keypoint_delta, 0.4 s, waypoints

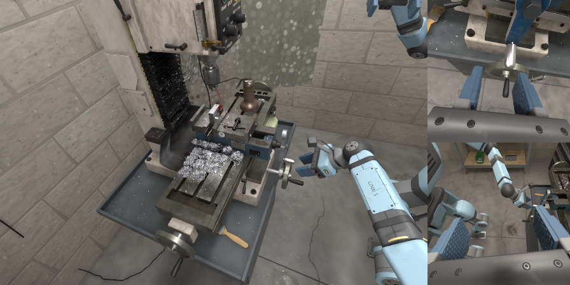R 488 248 730, -30 39 -87, -95 -10 28, 94. L 224 629 491, -70 64 33, 43 0 90, 46. Camera 1540, -9 70 71, 99 13 0

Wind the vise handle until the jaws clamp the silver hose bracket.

R500500500 L538475457501500500501500500
